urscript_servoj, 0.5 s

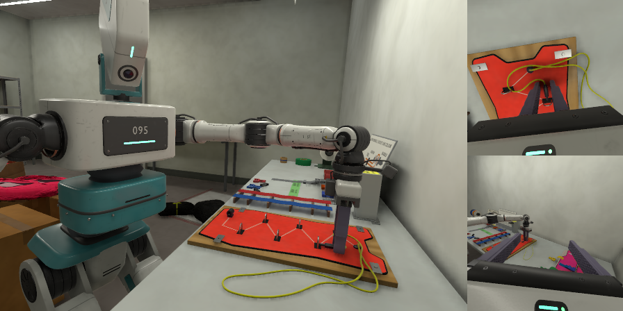R joints -2 60 74 112 -54 90 -14, 321 -396 1177, 71 69 -12, 69 -72 -3, 128. L joints 92 12 -89 34 -90 93 37, 641 190 830, 0 0 -100, 25 -97 0, 27. Torso joints 238. Base. Camera 730 -454 1131, -52 84 -16, 84 54 5
servoj([-0.0282, 1.0503, 1.2957, 1.9543, -0.9345, 1.5647, -0.2518]) # right
rq_move(0) # right
servoj([1.6084, 0.2101, -1.5475, 0.6019, -1.5731, 1.6208, 0.6491]) # left
rq_move(202) # left
set_torso([0.238])
set_base([0.000, 0.000, 0.0000])

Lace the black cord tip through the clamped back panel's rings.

rq_move(255) # left
set_base([0.000, 0.000, -0.0001])
